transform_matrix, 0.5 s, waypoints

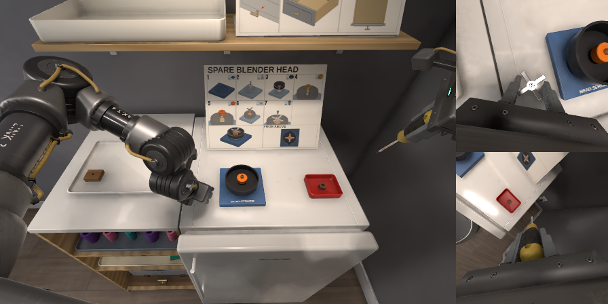R 526 -285 311, 42 -3 -91, 86 -31 41, 33. L 470 172 21, 47 -10 -88, -22 -98 0, 44. Base. Head 12 46. Camera 129 17 586, 67 14 -73, 21 -98 0
right matrix: 0.291 0.860 0.419 0.526 0.951 -0.310 -0.025 -0.285 0.108 0.405 -0.908 0.311; gripper: 0.033
left matrix: 0.856 -0.219 0.469 0.470 -0.194 -0.976 -0.101 0.172 0.479 -0.004 -0.878 0.021; gripper: 0.044
base: 0.000 0.000 0.000
head: 0.208 0.811

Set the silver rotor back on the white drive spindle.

right matrix: 0.291 0.860 0.420 0.526 0.950 -0.310 -0.025 -0.285 0.108 0.406 -0.907 0.311; gripper: 0.000
left matrix: 0.855 -0.219 0.469 0.470 -0.194 -0.976 -0.102 0.172 0.480 -0.004 -0.877 0.021; gripper: 0.004
head: 0.206 0.811
